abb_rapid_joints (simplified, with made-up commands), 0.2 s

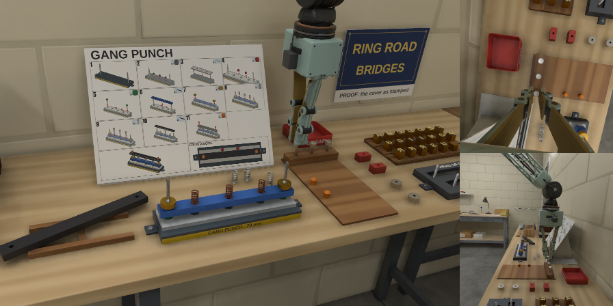R joints -8 53 77 0 50 -82, 954 135 85, 0 0 -100, -100 0 0, 14. Torso joints 162. Camera 142 645 533, 81 -33 -48, -35 -94 6
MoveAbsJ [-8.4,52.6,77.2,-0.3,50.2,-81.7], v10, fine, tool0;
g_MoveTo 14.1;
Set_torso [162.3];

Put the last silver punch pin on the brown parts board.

MoveAbsJ [-8.4,53.0,77.3,-0.3,49.7,-81.7], v40, fine, tool0;
g_MoveTo 0.4;
